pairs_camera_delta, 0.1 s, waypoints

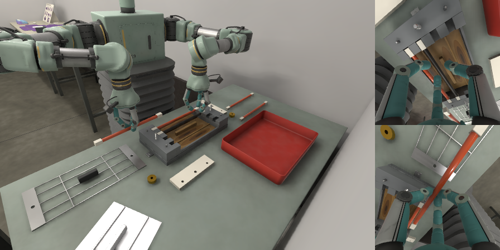R -207 3 702, 1 84 55, -70 -39 60, 5, tips 0 -18 146, 5 4 145, -6 4 146. L 41 -77 830, -2 82 57, 70 42 -58, 33, tips 0 25 147, 21 -12 146, -21 -12 147. Base. Camera 525, 3 -81 -58

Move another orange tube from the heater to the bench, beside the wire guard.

R: position x=-102 y=+35 z=-26 rotation rx=-0.2 ry=+0.4 rz=+0.3 grip=-1 thumb thumb_x=+0 thumb_y=+17 thumb_z=-8 index index_x=-18 index_y=-11 index_z=-13 middle middle_x=+18 middle_y=-11 middle_z=-14 | L: position x=-65 y=+38 z=-14 rotation rx=+0.1 ry=-0.1 rz=+0.2 grip=+1 thumb thumb_x=+0 thumb_y=+0 thumb_z=+0 index index_x=+0 index_y=+0 index_z=+0 middle middle_x=+0 middle_y=+0 middle_z=+0 | base forward=+0 left=+0 turn_left=+0.0
